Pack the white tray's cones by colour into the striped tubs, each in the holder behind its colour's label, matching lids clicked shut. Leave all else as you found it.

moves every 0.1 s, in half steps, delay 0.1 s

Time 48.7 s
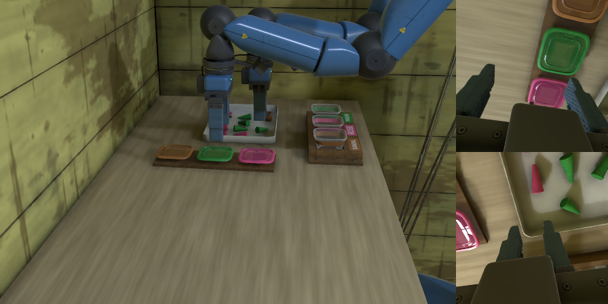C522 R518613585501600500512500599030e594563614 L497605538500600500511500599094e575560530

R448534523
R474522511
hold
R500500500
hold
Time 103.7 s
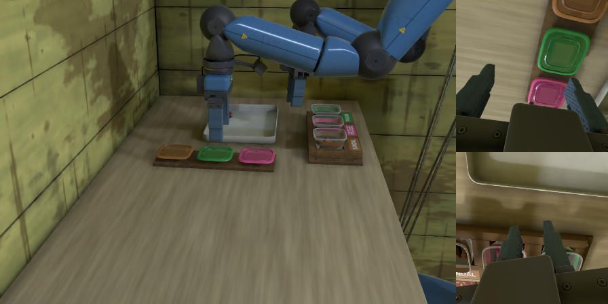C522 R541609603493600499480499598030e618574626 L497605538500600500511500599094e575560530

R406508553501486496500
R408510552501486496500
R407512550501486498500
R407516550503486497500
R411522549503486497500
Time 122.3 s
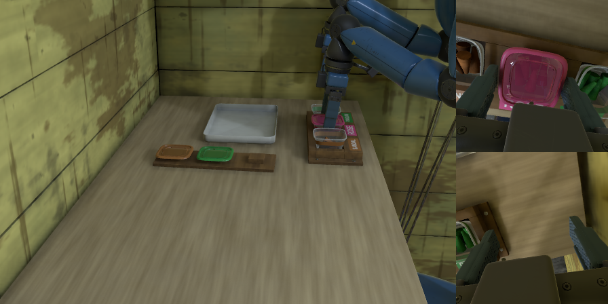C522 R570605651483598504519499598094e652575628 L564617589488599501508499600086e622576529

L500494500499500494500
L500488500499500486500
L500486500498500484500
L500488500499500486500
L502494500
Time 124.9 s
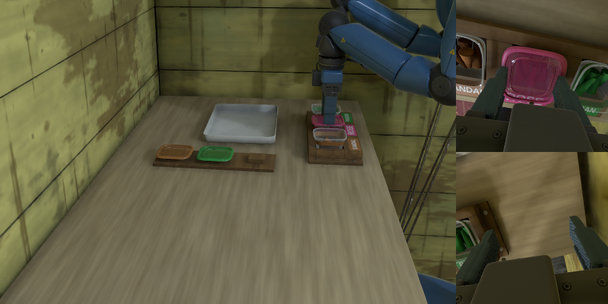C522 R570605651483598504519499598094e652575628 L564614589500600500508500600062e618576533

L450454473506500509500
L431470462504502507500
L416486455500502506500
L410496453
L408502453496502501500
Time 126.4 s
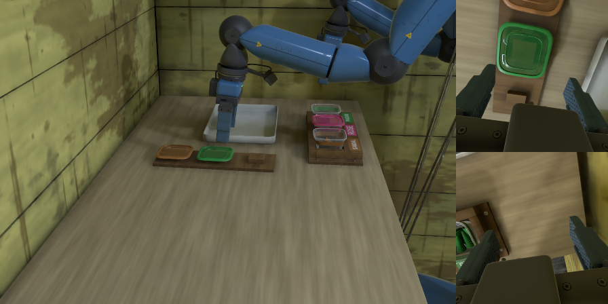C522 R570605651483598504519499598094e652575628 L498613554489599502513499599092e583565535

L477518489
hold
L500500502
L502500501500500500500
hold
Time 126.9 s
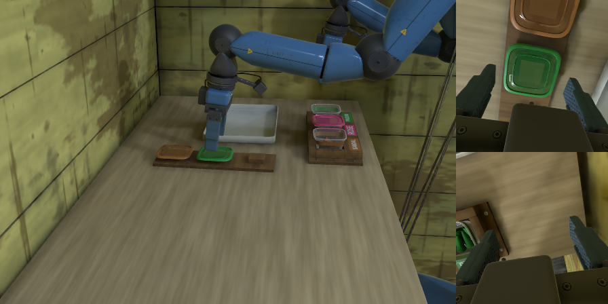C522 R570605651483598504519499598094e652575628 L493616552488599501513500599092e579562535

hold
L500522500
L502542500
L502538500
L500522500500500500488
L500512500
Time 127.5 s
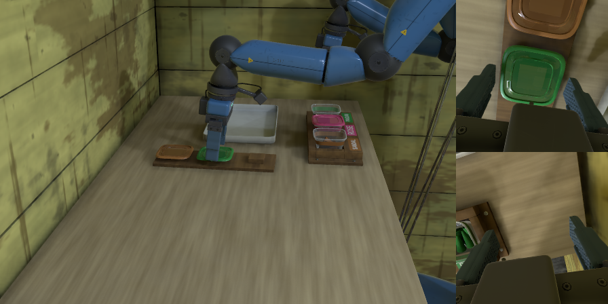C522 R570605651483598504519499598094e652575628 L494623552488599502513500599092e579562534

hold
hold
hold
hold
L507474504500502500500
L516450513500506500500
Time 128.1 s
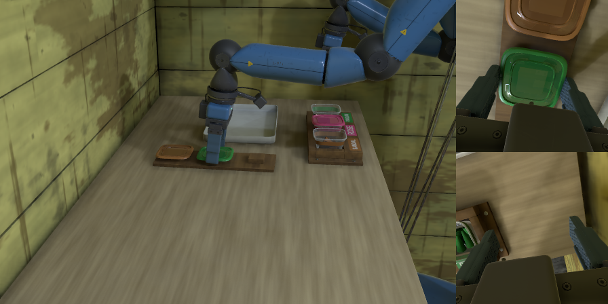C522 R570605651483598504519499598094e652575628 L493624552488599501513500599082e579562535

L534450529500516500500
L552462543500528498500
L555474548499534496500
L555482546497534497500
L555488546498534499500
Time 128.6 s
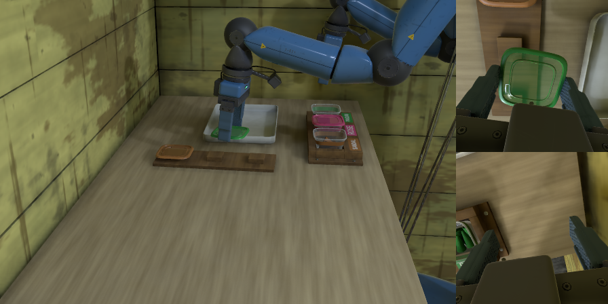C522 R570605651483598505519499598094e652575628 L504613560489599503531500595082e586566536

L552490545500536498500
L552492545501536498500
L555494546501536498500
L555494546500534498500
L554494544500534498500
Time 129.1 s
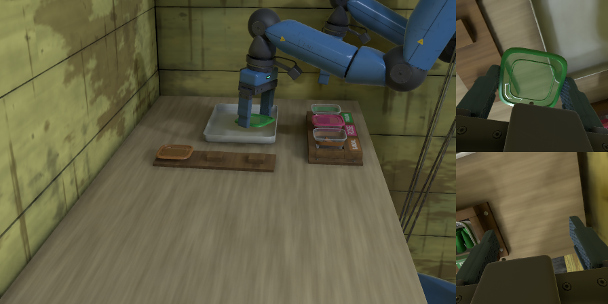C522 R570605651483598505519499598094e652575628 L519610573492600506562500579082e594569538

L552494545500536498500
L552494545500536498500
L554494544502534500500
L554494544502534500500
L555496546502536500500
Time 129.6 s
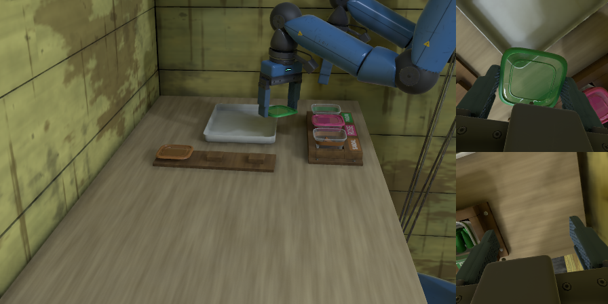C522 R570605651483599504519499598094e652575628 L533608586495600507584500554082e601571540

L553496546502536500500
L552494545502534500500
L552494545502534500500
L554496544502536500500
L555496546502536500500
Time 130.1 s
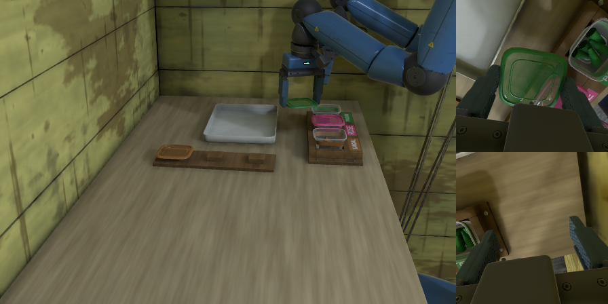C522 R570605651483598505519499598094e652575628 L548607599498599510597500522082e607572542

L557498547502534500500
L558500549502532500500
L552508545502522500500
L542512537502512500500
L525508518
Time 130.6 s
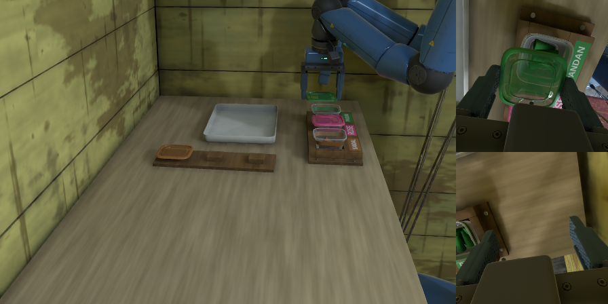C522 R570605651483598505519499598094e652575628 L564607612501599511600500492082e610573545

L508502506
hold
hold
hold
hold
L500522500
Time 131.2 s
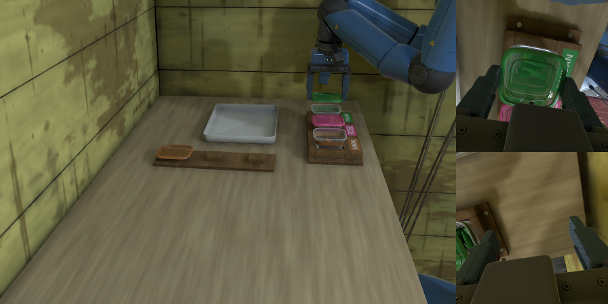C522 R570605651483598505519499598094e652575628 L567609614502599512600500490082e611573545

L500544500
L500538498
L500520500500502502505
L500508500
L502502500500500500500
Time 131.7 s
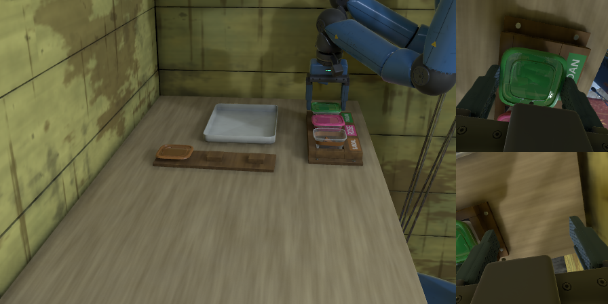C522 R570605651483598505519499598094e652575628 L567616614501599512599500490082e612573544

hold
hold
hold
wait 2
L501486512510500499500
L501476522518500498476
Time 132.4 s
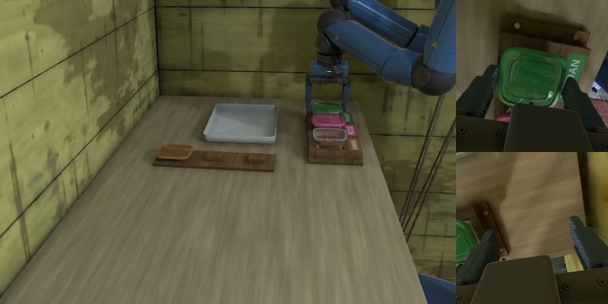C522 R570605651483598504519499598094e652575628 L567616614501599512599500490087e612573544

L502482516514500499500
hold
hold
hold
hold
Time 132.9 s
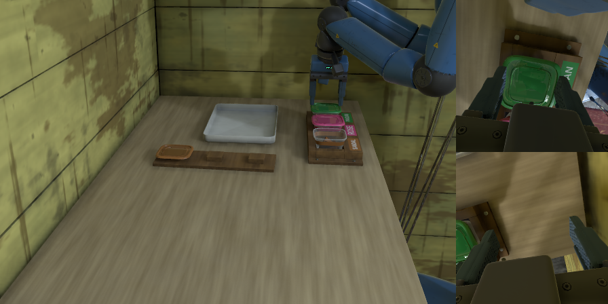C522 R570605651483598505519499598094e652575628 L567613617502598521599500490063e613573543

hold
L500506500
L500512500
L500516500
L500518500
L500524498
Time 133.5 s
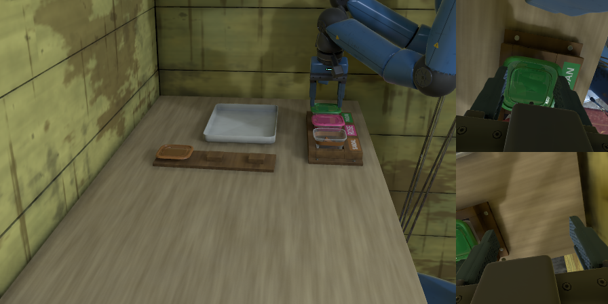C522 R570604651483598505519499598094e652575628 L567614618502598521599500490063e613573543

L500530498
L501530498
hold
hold
L500498498
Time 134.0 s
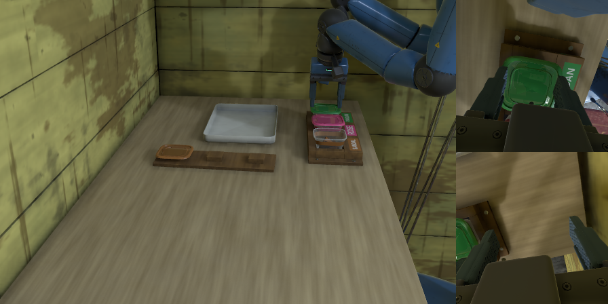C522 R570604651483598505519499598094e652575628 L567614618502598521599501490063e613573543

L492470494498498499530
L466454480500490500500
L441456461498482500500
L429472454498474499500
L424486453496466499500
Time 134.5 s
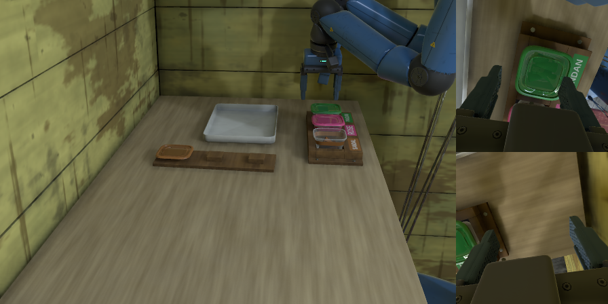C522 R570605651483599504519499598094e651575628 L560607613501598520600500497084e610573543

L424498453496462501500
L424500453496462501500
L426502453496464501500
L426504453498464500500
L426504453498464500500
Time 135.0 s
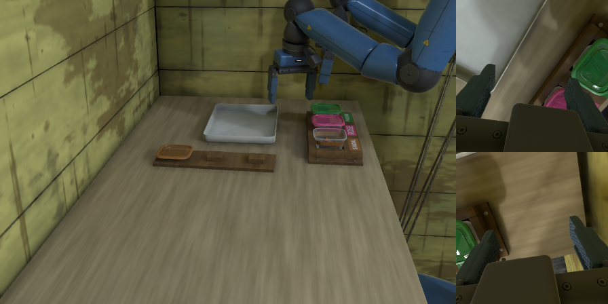C522 R570605651483598504519499598094e652575628 L539606599495599516595500531093e602571543

L426504453499464502500
L424504453499462502500
L424504453499462502500
L427504455499464502500
L426504453499464502500
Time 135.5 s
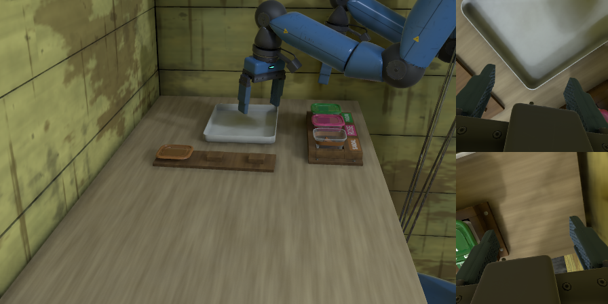C522 R570605651483598504519499598094e652575628 L518607586489599512578501563093e593568542

L426504453501464504500
L426504453501464504500
L426504453501462504500
L427504455503462505500
L427506455503464505500
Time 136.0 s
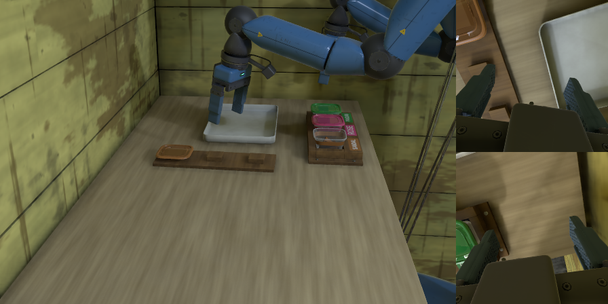C522 R570605651483598505519499598094e652575628 L497608573484598508551502586093e581563541

L424508453501464506500
L422512452503464505500
L424516451503468505500
L433524457503478503500
L450528467500488502500
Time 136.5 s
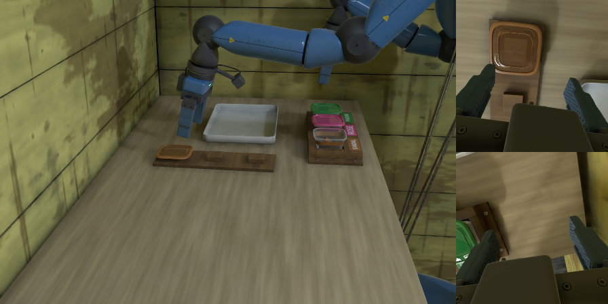C522 R570605651483598504519499598094e652575628 L476612559477597504519500598093e567553538

L475518484
L493506496
hold
L502498501
L502502501
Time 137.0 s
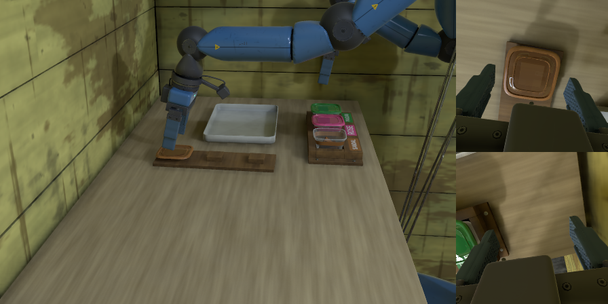C522 R570605651483598504519499598094e652575628 L469616555476597503513500599093e561547538

L500524500
L500542500
L500536500
L500522500500500502487
L500510500
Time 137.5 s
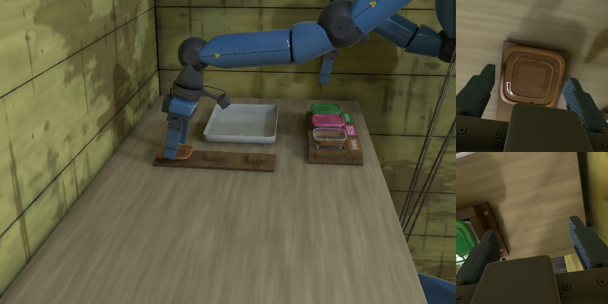C522 R570605651483598505519499598094e652575628 L469623555476597503514500599093e559546538

L502506500
hold
hold
hold
hold
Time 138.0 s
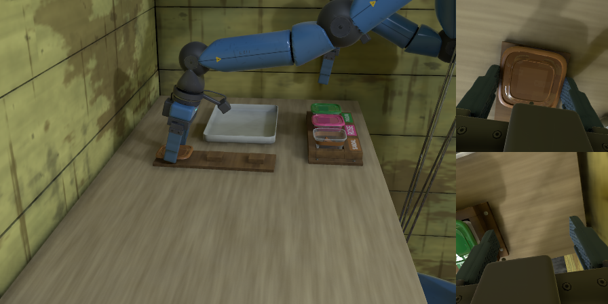C522 R570605651483598505519499598094e652575628 L469624555476597503513500599082e559546538

hold
L509472502
L521448503
L551450506
L578460507
L595470507500498498500
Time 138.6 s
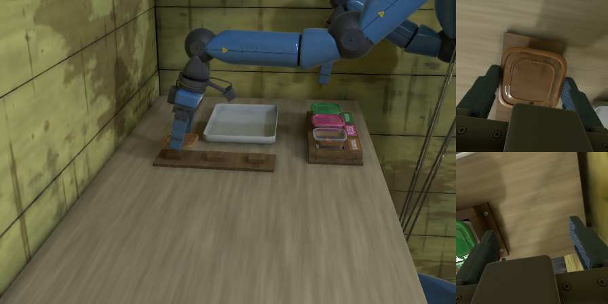C522 R570605651483599504519499598094e652575628 L475616556475597503513500599082e567554537

L603478509
L608486510
L610490511
L612492511
L612492509500498500500
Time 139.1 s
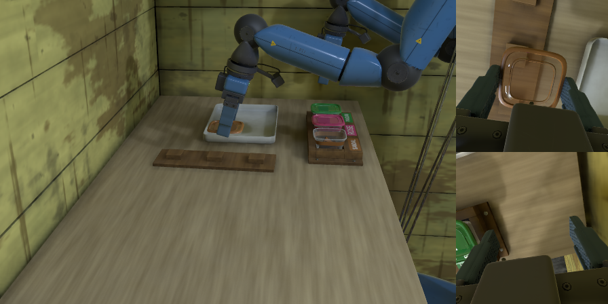C522 R570605651483599504519499598094e652575628 L503610558475597503513500599082e592569535

L610494510
L610494511
L610494511
L612494509501498498500
L610496510
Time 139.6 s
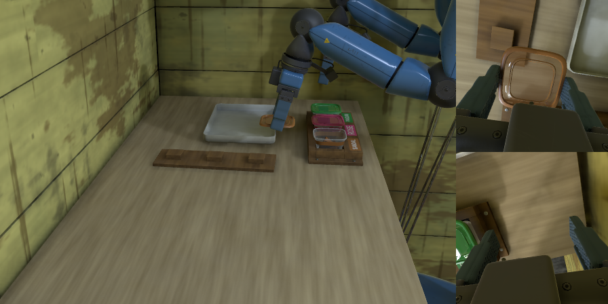C522 R570605651483599504519499598094e652575628 L533607561475597503512500599082e617576529

L610500511
L595506509500500498500
L574512506
L545512505
L517506502
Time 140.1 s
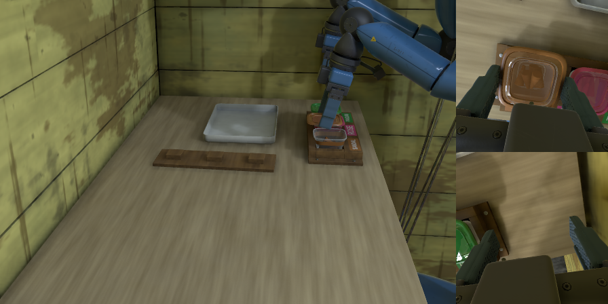C522 R570605651483598504519499598094e652575628 L559608564475597503511500599082e635576518

L502502500
hold
hold
L502516500
L502536500
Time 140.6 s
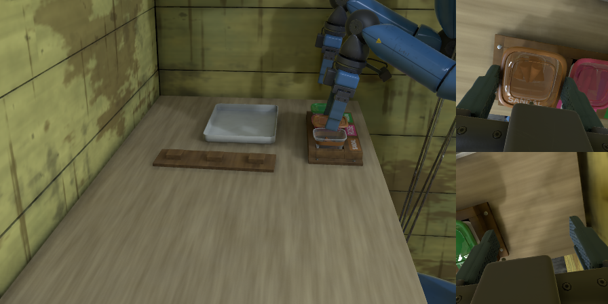C522 R570605651483598504519499598094e652575628 L561609564476597503511500599082e637575517

L500538500
L498526500500500500504
L500514500
hold
hold
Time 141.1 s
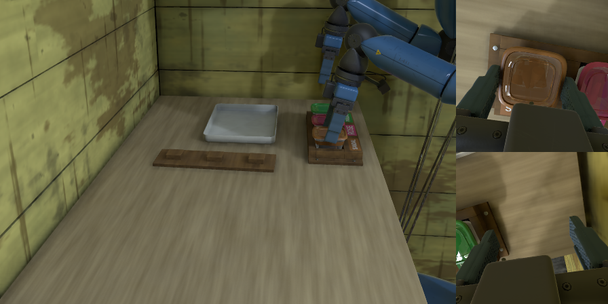C522 R570605651483598505519499598094e652575628 L562616564476597503511500599082e638575515

hold
hold
L500496500500500492500
L500492500498500482500
L498490500496500476500
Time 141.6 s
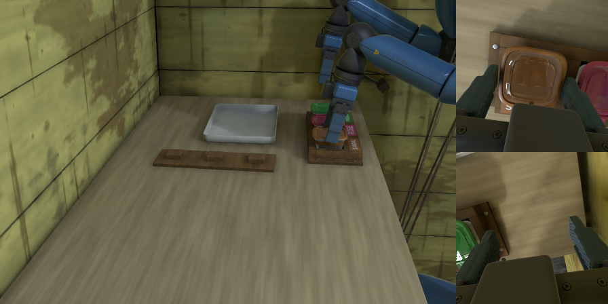C522 R570605651483598505519499598094e652575628 L562616564480598503511500599086e637575516

L500490502496500476500
L502492500497500478500
L502494500498500482500
L500496500499500490500
hold
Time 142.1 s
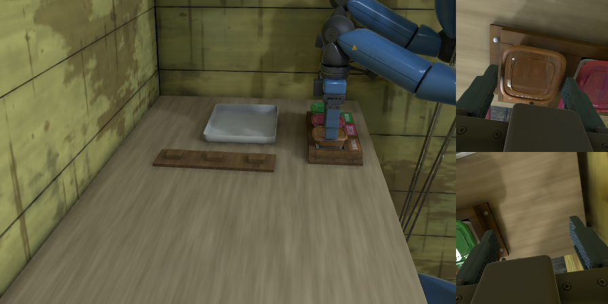C522 R570605651483598504519499598094e652575628 L562614564500600500511500599086e628576523

hold
L502500500500500500477
hold
hold
hold
hold
